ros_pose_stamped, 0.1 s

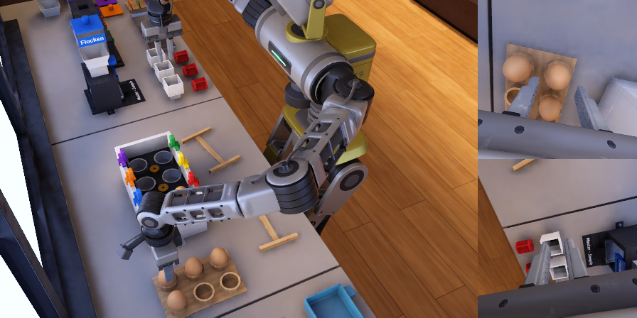R 308 -361 220, 0 0 -100, 100 0 0, 22. L 531 263 82, 0 0 -100, 0 -100 0, 53. Base. Camera 629 900 1070, -29 -64 -71, -91 41 0
right_pose: {position: {x: 0.3077, y: -0.3607, z: 0.2196}, orientation: {x: 0.707, y: 0.708, z: 0.003, w: 0.000}}
right_gripper: {position: 0.0219}
left_pose: {position: {x: 0.5314, y: 0.2629, z: 0.0824}, orientation: {x: 1.000, y: -0.001, z: 0.002, w: 0.000}}
left_gripper: {position: 0.0529}
base: {forward: 0.0000, left: 0.0000, turn_left: 0.000}

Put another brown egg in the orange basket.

right_pose: {position: {x: 0.3078, y: -0.3607, z: 0.2197}, orientation: {x: 0.707, y: 0.708, z: 0.003, w: 0.000}}
left_pose: {position: {x: 0.5312, y: 0.2627, z: 0.0575}, orientation: {x: 1.000, y: 0.000, z: 0.001, w: 0.001}}
base: {forward: 0.0001, left: 0.0001, turn_left: 0.000}
